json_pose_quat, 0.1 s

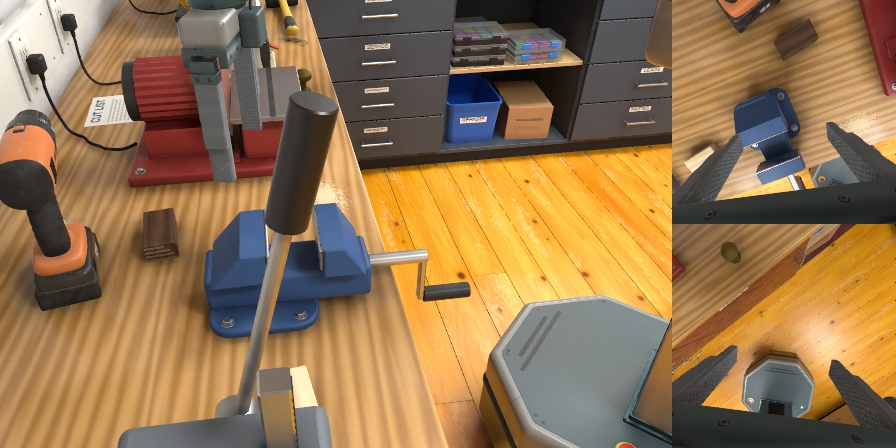R 601 43 1095, 0 0 -100, 0 -100 0, 128. L 431 711 1060, -1 0 -100, 50 -86 0, 117. Camera -50 1132 1396, 50 -63 -59, -79 -61 -2
{"right": {"position": [0.601, 0.043, 1.095], "rotation": [0.001, 1.000, -0.001, 0.000], "gripper": 0.128}, "left": {"position": [0.431, 0.711, 1.060], "rotation": [0.001, -0.965, -0.260, 0.007], "gripper": 0.117}}

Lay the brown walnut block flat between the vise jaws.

{"left": {"position": [0.499, 0.725, 1.046], "rotation": [0.002, -0.941, -0.340, -0.001]}}
